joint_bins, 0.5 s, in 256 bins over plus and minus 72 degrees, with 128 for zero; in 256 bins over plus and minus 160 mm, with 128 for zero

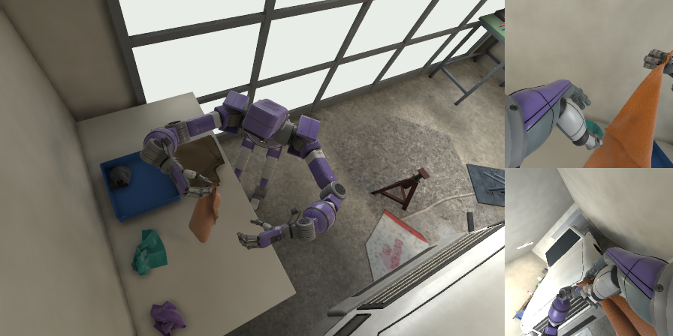R joints 135 36 -53 55 130 -74 43, 579 -110 577, -33 92 -21, 94 34 0, 0, tips 15 45 122, 22 60 126, 4 57 125, -13 53 122. L joints 124 42 -70 73 130 -51 16, 623 64 398, -19 -83 -52, -91 35 -23, 67, tips 15 -6 124, 21 -88 126, 4 -88 125, -13 -89 122. Torso joints 369. Base. Camera 955 26 1469, -48 -2 -87, -31 94 15

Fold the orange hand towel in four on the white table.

128 128 128 128 128 128 128 0 128 128 128 128 128 128 128 128 128 128 128 128 106 100 166 101 110 105 134 178 128 128 128 128 128 128 128 128 128 128 128 128 127 128 128 128
